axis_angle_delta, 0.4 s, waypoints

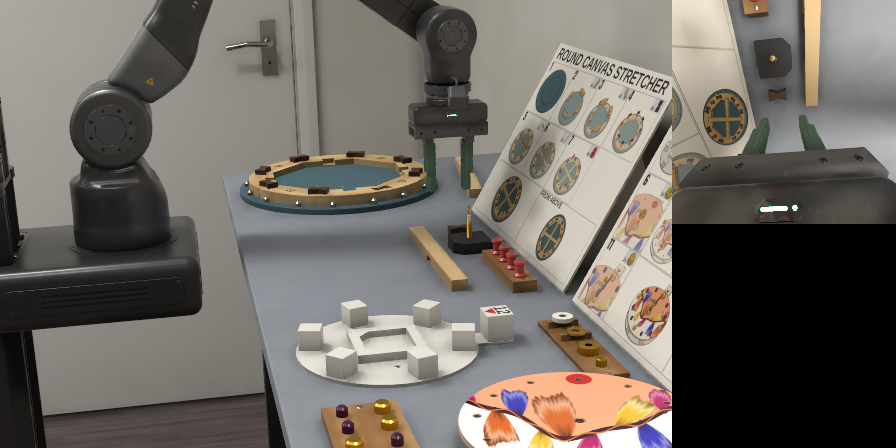R 554 -59 81, -1 0 -100, -100 -1 1, 42. Base. Camera 161 -1666 488, 13 95 -27, 99 -15 -5

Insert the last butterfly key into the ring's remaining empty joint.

position: 1.0 -2.5 -3.0; rotation: 0.01 -0.18 -0.98 1.1
base: 0.0 0.0 0.0
